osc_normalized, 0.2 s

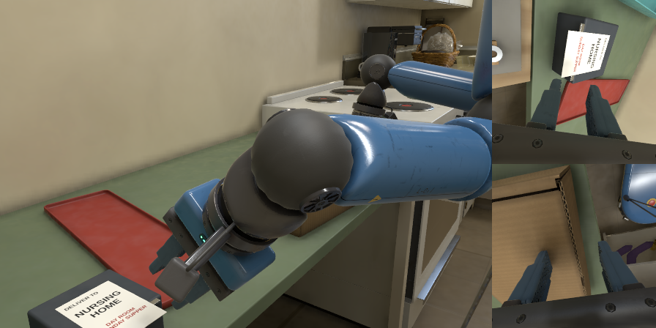R 445 -11 867, 10 22 -97, -99 -10 -12, 61. L 267 549 919, 68 12 -72, 70 16 69, 34. Base. Camera -91 750 1172, 73 -62 -30, -65 -76 -2

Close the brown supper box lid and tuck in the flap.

[0.000, 0.000, 0.000, 0.000, 0.000, 0.000, -0.29, -0.052, 0.149, -0.113, 0.043, -0.094, 0.020, 0.28, 0.000, 0.000, 0.000]
